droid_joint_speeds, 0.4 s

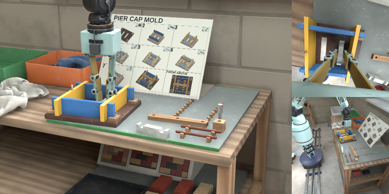R joints 63 44 109 0 27 -32, 367 -653 72, 0 0 -100, -51 -86 0, 28. Torso joints 162. Base. Camera -1164 -519 603, 93 -17 -33, -19 -98 -2

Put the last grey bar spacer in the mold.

[0.00, -0.04, 0.00, 0.00, 0.04, 0.00, 0.86, 0.000, 0.000, 0.000, 0.000]
